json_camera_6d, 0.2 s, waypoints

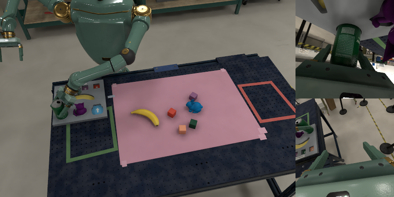R -799 -229 1480, 6 100 5, -100 6 -2, 110. L -494 64 1380, -59 80 16, 66 58 -48, 82. Base. Camera 1170, -1 -64 -77
{"right": {"position": [-0.799, -0.229, 1.480], "rotation": [0.020, 0.051, -0.998, -0.998, 0.059, -0.017], "gripper": 0.110}, "left": {"position": [-0.494, 0.064, 1.380], "rotation": [0.475, 0.180, 0.862, 0.657, 0.579, -0.483], "gripper": 0.082}, "base": [0.000, 0.000, 0.000]}

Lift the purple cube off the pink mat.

{"right": {"position": [-0.799, -0.229, 1.480], "rotation": [0.020, 0.051, -0.999, -0.998, 0.059, -0.017], "gripper": 0.110}, "left": {"position": [-0.493, 0.061, 1.378], "rotation": [0.474, 0.180, 0.862, 0.657, 0.580, -0.482], "gripper": 0.082}, "base": [0.000, 0.000, 0.000]}
